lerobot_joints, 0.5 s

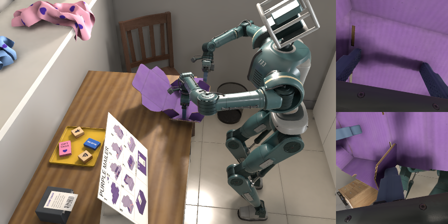R joints 39 69 -55 119 103 -56 37, 370 -173 874, 4 68 -73, -5 -73 -69, 0. L joints 87 14 -104 86 88 -75 69, 463 18 835, 1 0 -100, -5 -100 0, 104. Torso joints 364. Base. Camera 374 1310 2009, 11 -73 -68, -99 -12 -2
{"right_j1.pos": 39.4, "right_j2.pos": 69.4, "right_j3.pos": -54.5, "right_j4.pos": 119.0, "right_j5.pos": 103.0, "right_j6.pos": -56.2, "right_j7.pos": 37.3, "right_grip.pos": 0, "left_j1.pos": 87.1, "left_j2.pos": 14.4, "left_j3.pos": -103.9, "left_j4.pos": 85.7, "left_j5.pos": 88.0, "left_j6.pos": -75.2, "left_j7.pos": 68.8, "left_grip.pos": 95, "t1.pos": 363.5, "forward.pos": 0.0, "left.pos": 0.0, "turn_left.pos": 0.0}

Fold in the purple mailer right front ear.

{"right_j1.pos": 47.2, "right_j2.pos": 53.7, "right_j3.pos": -60.4, "right_j4.pos": 118.2, "right_j5.pos": 84.8, "right_j6.pos": -63.6, "right_j7.pos": 57.4, "right_grip.pos": 0, "left_j1.pos": 85.7, "left_j2.pos": 14.0, "left_j3.pos": -104.7, "left_j4.pos": 84.8, "left_j5.pos": 87.4, "left_j6.pos": -74.0, "left_j7.pos": 68.5, "left_grip.pos": 95, "t1.pos": 362.5, "forward.pos": -0.1, "left.pos": 0.0, "turn_left.pos": 0.0}
